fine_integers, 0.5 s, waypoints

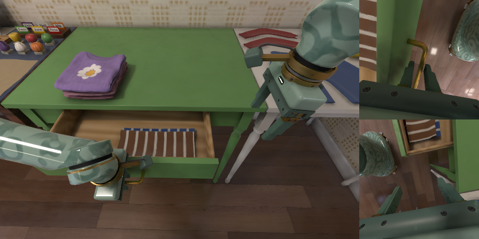R 466 -186 912, 5 12 -99, 100 0 5, 80. L 392 157 718, 16 0 -99, -99 0 -16, 23. Base. Head 0 50. Camera 223 0 1197, 64 0 -77, 0 -100 0
46591,-18610,91221,-21774,-21892,-1894,7954,39249,15722,71773,-21336,21362,-1760,2269,0,0,0,6,8728

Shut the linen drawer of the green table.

46589,-18622,91211,-21772,-21890,-1895,7954,39336,15720,71347,-21338,21348,-1789,1169,-4,2,2,12,8725
